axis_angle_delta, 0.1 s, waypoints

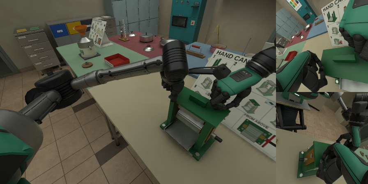R 495 -80 993, -1 0 -100, -54 84 1, 5, tips 18 32 107, 18 61 108, 7 44 74, -10 40 66, -22 39 60. L 494 77 994, 0 0 -100, -99 -13 0, 5, tips 17 -32 107, 18 -62 108, 6 -43 74, -10 -40 66, -21 -39 60. Base. Head 26 33. Camera 135 39 1306, 68 36 -64, 43 -90 -5

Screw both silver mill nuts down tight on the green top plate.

right position: 0.1 -0.1 0.0; rotation: 0.32 0.54 -0.78 0.4; gripper: 0.0; thumb: 0.3 2.5 -1.7; index: 0.5 -2.5 -1.9; middle: 0.0 0.0 -0.3; ring: 0.0 0.0 -0.3; little: 0.1 0.0 -0.3
left position: 0.0 0.0 -0.1; gripper: 0.0; thumb: 0.3 -2.2 -1.5; index: 0.5 2.3 -1.7; middle: 0.1 0.0 -0.3; ring: 0.0 0.0 -0.3; little: 0.0 0.0 -0.2
base: 0.0 0.0 0.0
head: -0.5 0.2
